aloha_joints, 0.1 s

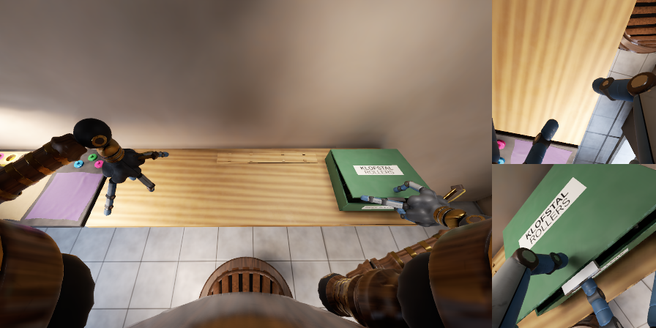R joints 96 0 -28 124 -141 101 -52, 424 -619 155, 67 0 -74, -74 0 -67, 31, tips 0 -25 179, 146 0 157, 0 26 179, -146 0 157. L joints 89 75 -101 131 -109 92 -77, 461 414 207, 0 -1 -100, -50 -86 0, 79, tips 0 50 179, 146 0 157, 0 -49 179, -146 0 157. Torso joints 460. Base. Head 0 56. Camera 105 1 872, 56 0 -83, 0 -100 0
[1.549, 1.301, -1.763, 2.281, -1.898, 1.598, -1.344, 0.41, 0.000, 0.050, 0.179, 0.146, 0.000, 0.157, 0.000, -0.049, 0.179, -0.146, 0.000, 0.157, 1.676, -0.002, -0.488, 2.161, -2.454, 1.771, -0.908, 0.16, 0.000, -0.025, 0.179, 0.146, 0.000, 0.157, 0.000, 0.026, 0.179, -0.146, 0.000, 0.157, 0.460, 0.000, 0.000, 0.000, -0.001, 0.978]

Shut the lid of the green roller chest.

[1.549, 1.301, -1.763, 2.281, -1.898, 1.598, -1.344, 0.41, 0.000, 0.050, 0.179, 0.146, 0.000, 0.157, 0.000, -0.050, 0.179, -0.146, 0.000, 0.157, 1.675, -0.008, -0.486, 2.154, -2.458, 1.764, -0.918, 0.15, 0.000, -0.025, 0.179, 0.147, 0.000, 0.157, 0.000, 0.023, 0.179, -0.146, 0.000, 0.157, 0.460, 0.000, 0.000, 0.000, -0.001, 0.978]
